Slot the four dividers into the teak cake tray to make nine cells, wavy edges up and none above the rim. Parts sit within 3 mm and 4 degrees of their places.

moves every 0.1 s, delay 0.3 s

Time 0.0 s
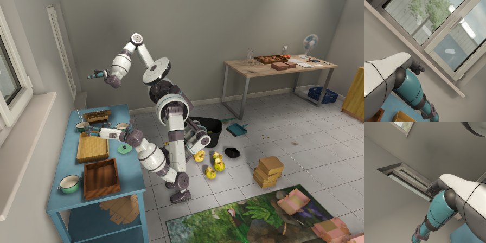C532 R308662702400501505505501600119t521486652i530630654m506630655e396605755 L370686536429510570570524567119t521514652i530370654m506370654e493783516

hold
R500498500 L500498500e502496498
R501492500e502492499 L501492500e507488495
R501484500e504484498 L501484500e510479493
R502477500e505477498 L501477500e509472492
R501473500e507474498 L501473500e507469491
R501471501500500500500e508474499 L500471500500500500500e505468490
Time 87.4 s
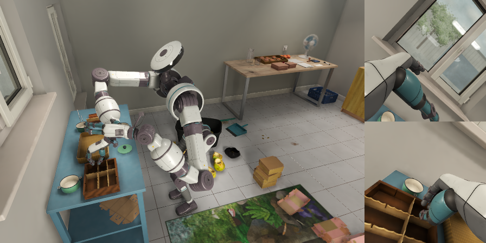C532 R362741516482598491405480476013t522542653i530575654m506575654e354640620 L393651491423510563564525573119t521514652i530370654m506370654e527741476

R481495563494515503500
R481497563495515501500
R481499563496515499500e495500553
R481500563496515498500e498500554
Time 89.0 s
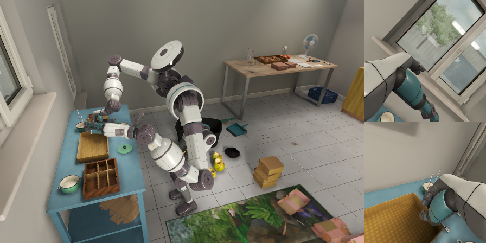C532 R330736619470594484422485560013t522542653i530575654m506575654e359641710 L393651491423510563564525573119t521514652i530370654m506370654e527741477

R472503559499515492500
R471508559501515490500
R470510558503514489500e517511519
R469512556504514488500e511510513
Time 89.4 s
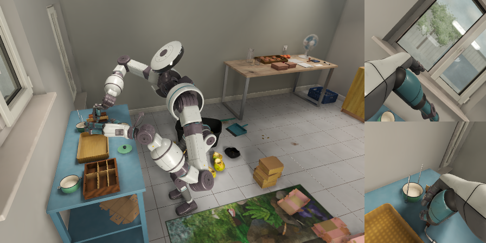C532 R320736643474596486435494576013t522542653i530575654m506575654e372647733 L393651491423510563564525573119t521514652i530370654m506370654e527741476

R470513552504514489500e504506505
R472513546505513490500e496501496
R477514535505510492500
R483514524504507494500
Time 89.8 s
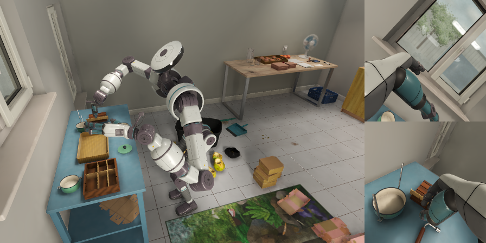C532 R310740664486599492449500586013t522542653i530575654m506575654e380651742 L393651491423510563564525573119t521514652i530370654m506370654e527741476

R490512513502504496500
R496508507
R499503502501500500500
hold
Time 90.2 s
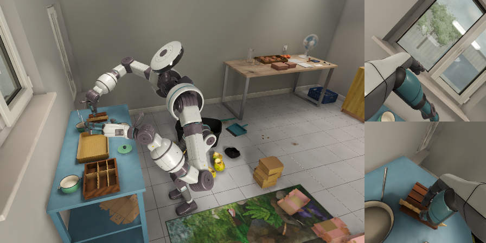C532 R300747680499600499463501593013t522542653i530575654m506575654e378652740 L393651491423510563564525573119t521514652i530370654m506370654e527741476

R500500499
hold
hold
hold
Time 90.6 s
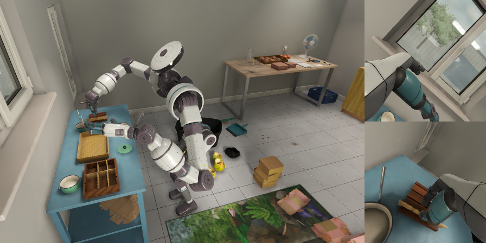C532 R300748681500600500464500593013t522542653i530575654m506575654e377653739 L393651491423510563564525573119t521514652i530370654m506370654e527741476

R501502501
R502506501
R502510502
R502514501
R501518501
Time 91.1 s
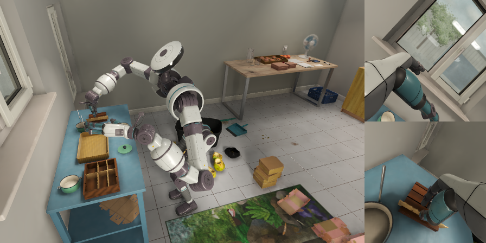C532 R300749681500600500464500593013t522542653i530575654m506575654e377653739 L393651491423510563564525573119t521514652i530370654m506370654e527741476

R501518501
R500515501
R500509500
R500504500
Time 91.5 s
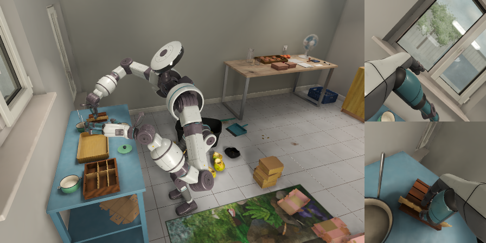C532 R300754682500600500464500593013t522542653i530575654m506575654e377655739 L393651491423510563564525573119t521514652i530370654m506370654e527741476

R500501500
hold
hold
Rt499501500m500498500
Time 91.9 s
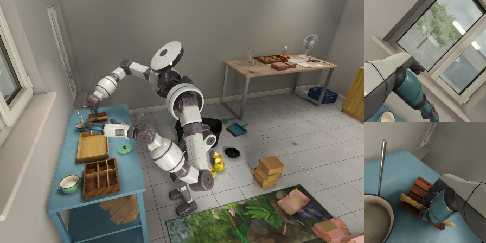C532 R300758682500600500464500593013t522542653i530575654m506575654e376656738 L393651491423510563564525573119t521514652i530370654m506370654e527741476

Rt499504500i500497500m500495500
Rm500495500
Rt500504500i500497500m500495500
Rt500504500i500496500m500495500
Rm500495500
Rt500499500i500496500m500500499
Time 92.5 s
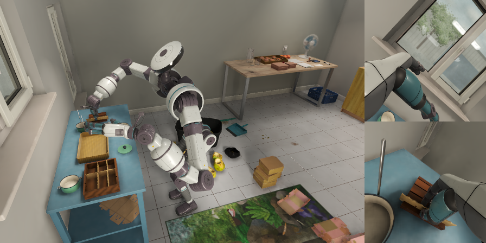C532 R300758682500600500464500593008t521544653i530573654m506572655e376656738 L393651491423510563564525573119t521514652i530370654m506370654e527741476

Ri500496500m500500499
Ri500496500
Rt501505499i500499499m500498500
Rt501514496i499494497m500495498
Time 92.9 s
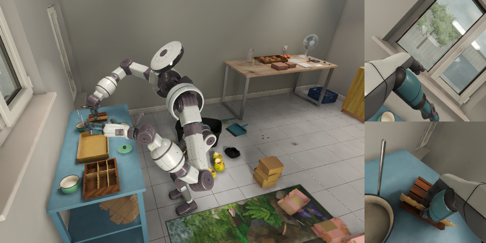C532 R300758682500600500464500593002t521546653i530569654m506568655e376656738 L393651491423510563564525573119t521514652i530370654m506370654e527741476

Rt502522492i499488494m500493496
Rt502522492i499486494m501492496
hold
hold
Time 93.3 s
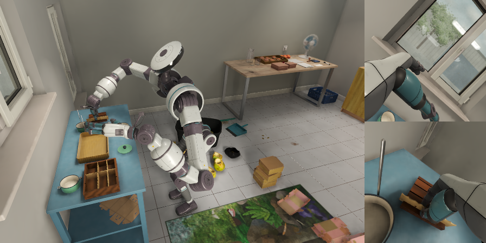C532 R300758682500600500464500593000t521548653i530567654m506567654e376656738 L393651491423510563564525573119t521514652i530370654m506370654e527741476

hold
Rt504520492
Ri500488495
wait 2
Rt504519493m500491496
hold
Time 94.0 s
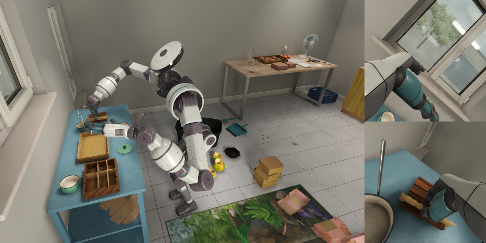C532 R300758682500600500464500593000t522549652i529567654m506567654e376656738 L393651491423510563564525573119t521514652i530370654m506370654e527741476

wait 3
R500498500
R500494500
R500485499
R500476499e504490504
R501468499500501500500
R504465497500502500500
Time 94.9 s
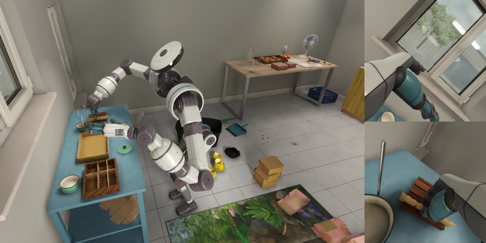C532 R300757682500600500464500593000t522549652i529567654m506567654e376656738 L393651491423510563564525573119t521514652i530370654m506370654e527741476

R511468492499505501500
R518472486498509503500
R530478476497514505500
R540482466495519507500e494495493
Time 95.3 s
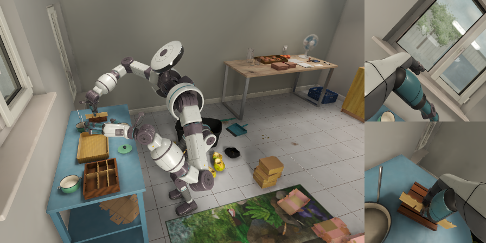C532 R301746681499600500465500594000t522549652i529567654m506566654e378652741 L393651491423510563564525573119t521514652i530370654m506370654e527741476

R547484456494524507500e489493488
R549485450492528507500e484493482
R548486446491529506500
R545488444491529504500
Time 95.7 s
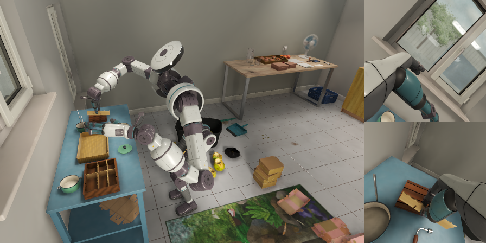C532 R312736673491600496482503598000t522549652i529567654m506566654e379651741 L393651491423510563564525573119t521514652i530370654m506370654e527741476

R541490442491529501500e474495465
R537494440491529499500e473496460
R532497438492529498500e473496458
R529499438492528496500e475501458
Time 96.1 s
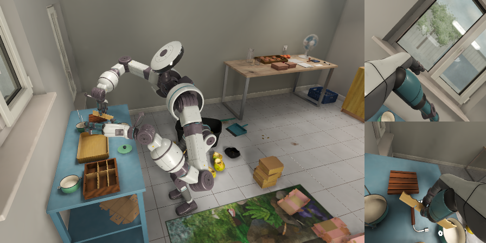C532 R330730652478597490520515597000t522549652i529567654m506566654e372649733 L393651491423510563564525573119t521514652i530370654m506370654e527741476

R526501438492528495500e477504457
R524501437492529495500e480503460
R521501436492529496500e482504460
R519501435492528496500e484505460
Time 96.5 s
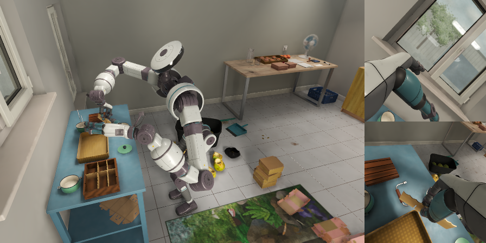C532 R342728631474596489552523582000t522549652i529567654m506566654e361647716 L393651491423510563564525573119t521514652i530370654m506370654e527741476

R518501434492528496500e486507463
R516500434491529496500e488508463
R514501434491529496500e490508465
R513501434491528497500
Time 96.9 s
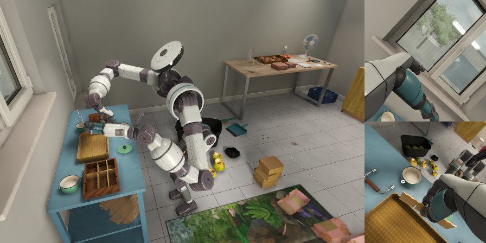C532 R352728603474596490583527549000t522549652i529567654m506566654e353649699 L393651491423510563564525573119t521514652i530370654m506370654e527741476

R512499433491528497500
R513502434491529497500
R511501433491529497500e495505466
R511502433491528497500e496503465
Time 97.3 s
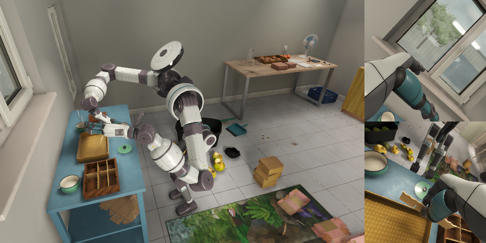C532 R358728577474596491596527510000t522549652i529567654m506566654e349651684 L393651491423510563564525573119t521514652i530370654m506370654e527741476

R511503433492528496500e497503463
R512505433493529495500
R513508433494529494500
R514511433495529492500
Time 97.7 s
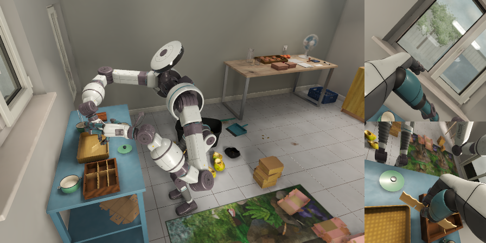C532 R363728551474596492593522470000t522549652i529567654m506566654e346653669 L393651491423510563564525573119t521514652i530370654m506370654e527741476

R514514434497529491500
R515516435499529490500
R516518440500527491500e509499446
R515518446501525492500e510500452
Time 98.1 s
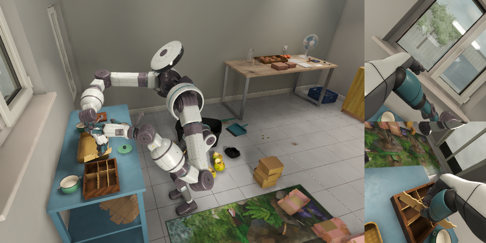C532 R368731525480598496575513435000t522549652i529567654m506566654e346654651 L393651491423510563564525573119t521514652i530370654m506370654e527741476

R513519458501520494500e510502460
R510520470501514495500e508507471
R505515483500508498500e505505483
R503511491499504499500e503503490
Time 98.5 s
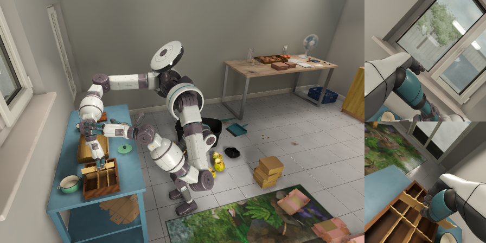C532 R375737501492600503546506412000t522549652i529567654m506566654e349655630 L393651491423510563564525573119t521514652i530370654m506370654e527741476

R501505497499502500500e501500497
hold
R500501500
hold
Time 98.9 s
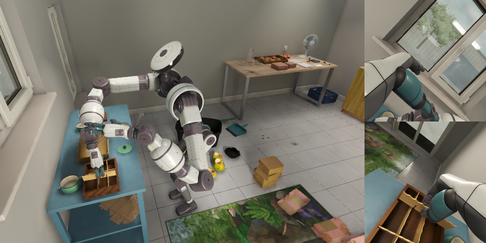C532 R378744493497600505534506406000t522549652i529567654m506566654e352657621 L393651491423510563564525573119t521514652i530370654m506370654e527741476

hold
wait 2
R500501501499499499500
R500502501498498499500
R500504501497497498500
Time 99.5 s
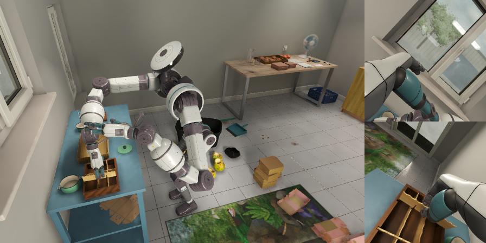C532 R378744492497600505533505406000t522549652i529567654m506566654e352657621 L393651491423510563564525573119t521514652i530370654m506370654e527741476

R501504501497497498500
R501505502497497498500
R501503501497497499500
R500504500
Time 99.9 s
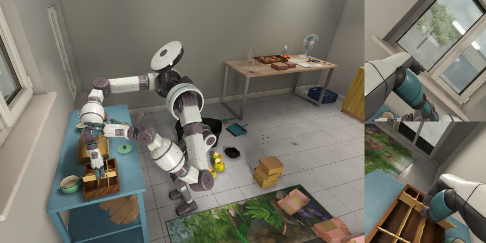C532 R378745492499600502535503407000t522549652i529567654m506566654e351659623 L393651491423510563564525573119t521514652i530370654m506370654e527741476

R500505500
R500507500
R500505500
R500503500
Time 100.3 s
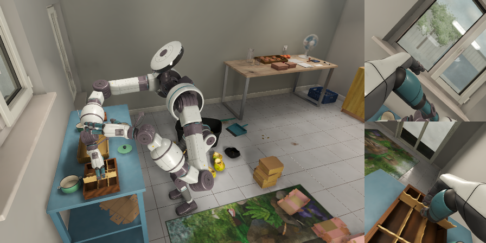C532 R378746493501600499539499408000t522549652i529567654m506566654e351664625 L393651491423510563564525573119t521514652i530370654m506370654e527741476

R500501500
hold
hold
hold
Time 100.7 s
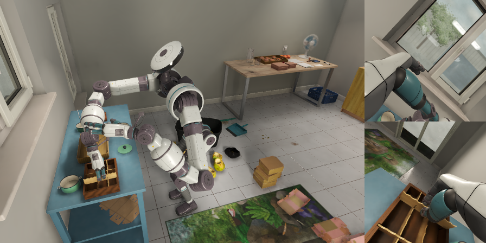C532 R378748493501600499539499408000t522549652i529567654m506566654e351665625 L393651491423510563564525573119t521514652i530370654m506370654e527741476

R500501500
R500502500
R500507500
R500511500499500500500
R500515501
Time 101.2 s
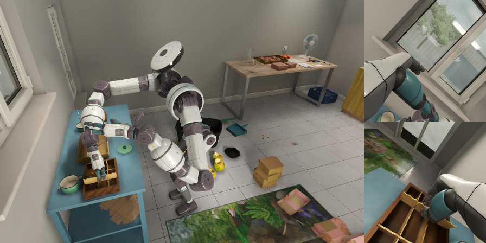C532 R378749493501600499539499408000t522549652i529567654m506566654e351665625 L393651491423510563564525573119t521514652i530370654m506370654e527741476

R500516501
R501516500
R501513500
R500508500
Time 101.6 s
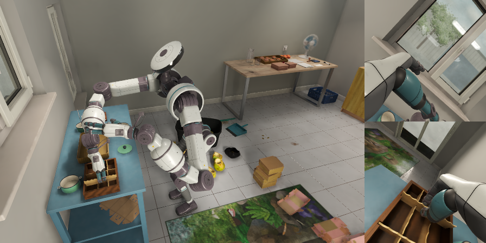C532 R378753493501600498539498408000t522549652i529567654m506566654e351668625 L393651491423510563564525573119t521514652i530370654m506370654e527741476

R499505500
hold
hold
hold
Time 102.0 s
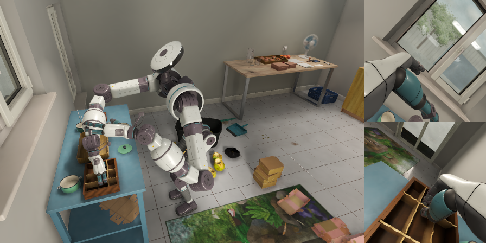C532 R379758493501600498539498408000t522549652i529567654m506566654e351671624 L393651491423510563564525573119t521514652i530370654m506370654e527741476

R500501500t503514495i500491496m500494497
R500500500t501505499i500497499m500498499
Rt500499500i500501500m500501500
R500499500
R500498500t500499500m500501500
R500495500i500501500
R500488500t500498500i500503500m500503500
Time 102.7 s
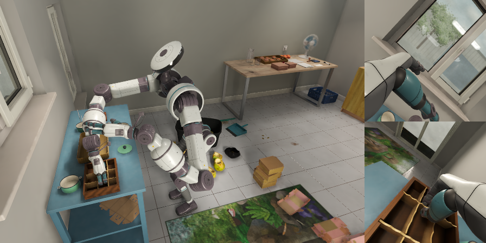C532 R379758493501600498539498408000t522548653i529568654m506567654e351671624 L393651491423510563564525573119t521514652i530370654m506370654e527741476

R500479500t500493500i500508500m500508500
R500469500t500489500i500510500m500511500
R500464501t500488500i500511500m500512500
R499462505498500501500
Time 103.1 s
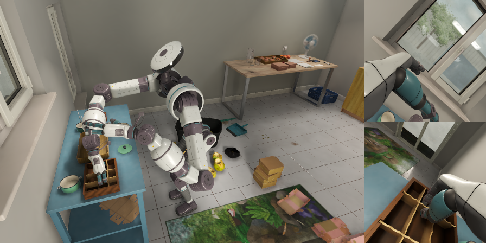C532 R379756493501600498539498408003t522546653i529570654m506569654e351670624 L393651491423510563564525573119t521514652i530370654m506370654e527741476

R498462512497500502500
R495466523494500503500e492474533
R493472532492500504500
R492484540491500506500
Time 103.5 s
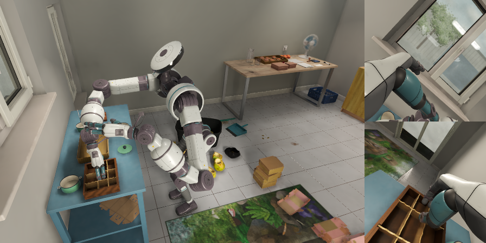C532 R378744493500600498539498408026t521535653i529581654m506581654e350662627 L393651491423510563564525573119t521514652i530370654m506370654e527741476

R492492542490500506500
R494498538491500505500
R495500529493500504500
R497501518496500503500
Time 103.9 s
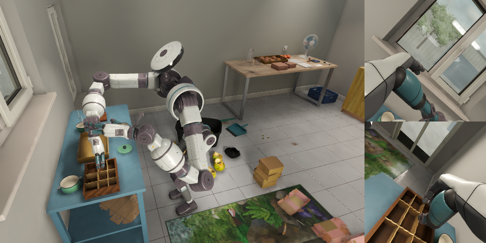C532 R376732503495599488539491408031t521533653i529583654m506583654e347652643 L393651491423509563564525573119t521514652i530370654m506370654e527741476

R499501509
hold
R500500500
hold
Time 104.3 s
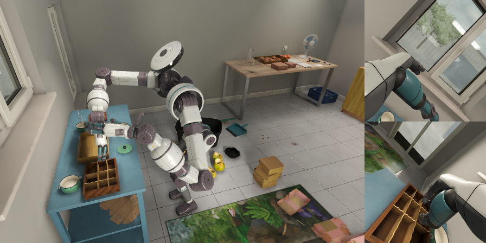C532 R374730516487596476540483410031t521533653i529583654m506583654e346652660 L393651492423510563564525573119t521514652i530370654m506370654e527741476

hold
hold
hold
hold
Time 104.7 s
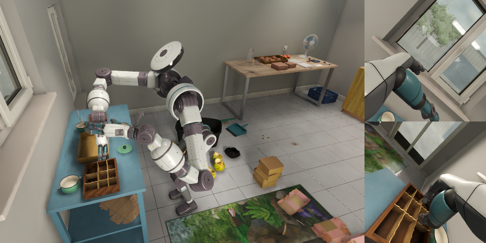C532 R374730517487596476540483410031t521533653i529583654m506583654e346652661 L393651491423510563564525573119t521514652i530370654m506370654e527741476

hold
hold
hold
hold
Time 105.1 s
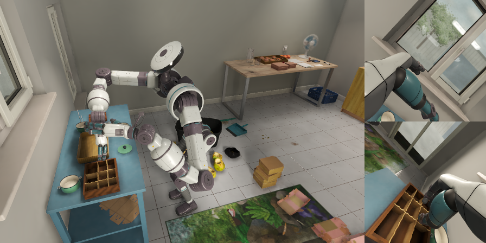C532 R374730518487596476540483410031t521533653i529583654m506583654e346652661 L393651491423510563564525573119t521514652i530370654m506370654e527741476

hold
hold
hold
hold
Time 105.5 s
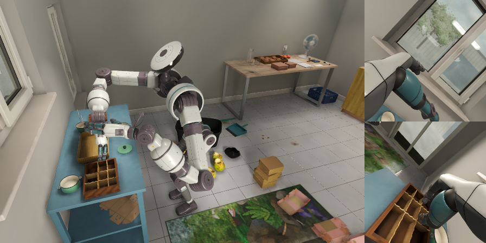C532 R374730517487596476540483410031t521533653i529583654m506583654e346652661 L393651491423510563564525573119t521514652i530370654m506370654e527741476

done
